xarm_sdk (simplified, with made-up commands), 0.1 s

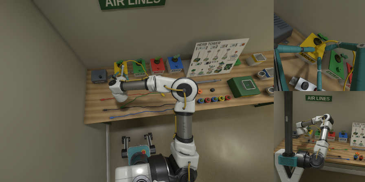R 790 65 126, 90 -1 -44, 8 -98 17, 35, tips 0 -23 168, 23 13 169, -20 11 168. Base. Camera 315 -9 848, 35 -4 -93, -12 -99 0
arm.set_servo_cartesian([790.1, 64.8, 125.8, 158.5, -61.6, 23.5])
arm.set_gripper_position(171)
arm.move_thumb(0.0, -22.5, 167.5)
arm.move_index(23.4, 12.9, 169.1)
arm.move_middle(-20.0, 11.0, 167.5)
base.move(0.0, 0.0, 0.0)

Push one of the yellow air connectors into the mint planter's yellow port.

arm.set_servo_cartesian([733.0, 36.7, 138.6, 165.7, -55.0, 13.6])
arm.set_gripper_position(158)
arm.move_thumb(0.0, -23.2, 167.4)
arm.move_index(19.8, 11.4, 168.0)
arm.move_middle(-19.8, 11.0, 167.5)
base.move(0.0, 0.2, 0.0)
